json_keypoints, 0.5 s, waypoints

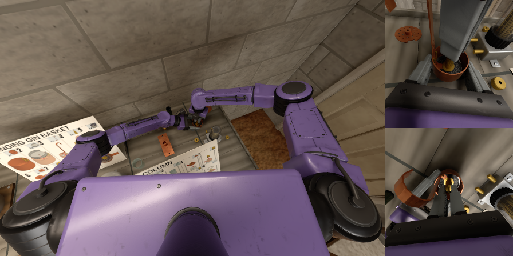R 476 -50 71, 0 0 -100, -42 -91 0, 12. L 475 -41 23, 9 -88 -47, -100 -10 0, 66. Base. Head -2 66. Camera 111 -2 758, 41 -2 -91, -4 -100 0
{"right": {"points": [476.0, -49.8, 191.3, 482.5, -35.1, 71.3, 469.0, -64.4, 71.3]}, "left": {"points": [465.0, 64.1, 79.8, 432.4, -45.5, 23.2, 518.3, -37.0, 23.2]}, "base": [0.0, 0.0, 0.000], "head": [-0.041, 1.144]}

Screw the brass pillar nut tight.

{"right": {"points": [476.2, -50.3, 191.2, 466.4, -37.6, 71.2, 485.4, -63.7, 71.2]}, "left": {"points": [464.7, 64.2, 80.3, 435.4, -45.1, 23.9, 515.0, -37.3, 24.0]}}
